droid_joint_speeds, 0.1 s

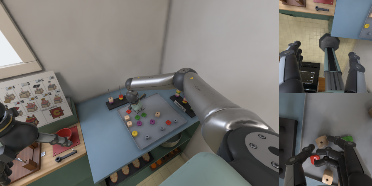R joints 79 37 -105 74 -67 -25 -64, 634 -342 35, 23 -28 -93, -96 -23 -17, 7, tips 0 -40 145, 23 13 147, 0 -15 123, -23 -20 110. L joints 138 34 -112 130 -69 34 -85, 389 133 365, 0 0 -100, 0 -100 0, 126, tips 0 76 145, 23 -74 147, 0 -74 147, -23 -74 147. Torso joints 844. Base. Head -32 42. Camera 127 -45 728, 63 -39 -67, -53 -85 0

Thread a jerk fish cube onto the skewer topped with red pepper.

[-0.04, -0.05, -0.02, -0.10, 0.07, 0.01, -0.05, 0.94, 0.000, 0.000, 0.000, 0.000, 0.000, 0.000, 0.000, 0.000, 0.000, 0.000, 0.000, 0.000, 0.00, 0.00, 0.00, 0.00, 0.00, 0.00, 0.00, 0.00, 0.000, 0.000, 0.000, 0.000, 0.000, 0.000, 0.000, 0.000, 0.000, 0.000, 0.000, 0.000, 0.000, 0.000, 0.000, 0.00, 0.00, 0.00]
